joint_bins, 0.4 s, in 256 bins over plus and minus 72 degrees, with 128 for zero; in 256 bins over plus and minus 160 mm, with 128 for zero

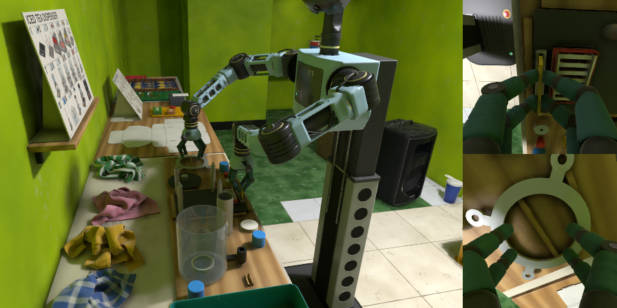R joints 80 59 -113 83 -92 58 -124, 475 -372 841, 0 1 -100, 86 -51 0, 61, tips 19 -39 131, 19 39 131, -19 39 131, -19 -39 131. L joints 67 17 -101 103 -117 78 92, 339 -13 858, 1 -1 -100, 100 2 1, 0, tips 18 8 130, 19 -7 131, -19 -8 131, -19 7 131. Torso joints 774. Base. Camera 640 1082 1484, -21 -89 -40, -97 23 2

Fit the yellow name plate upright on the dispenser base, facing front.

128 128 128 128 128 128 128 142 128 128 128 128 128 128 128 128 128 128 128 128 127 128 127 126 127 126 128 0 128 128 128 128 128 128 128 128 128 128 128 128 128 128 128 128
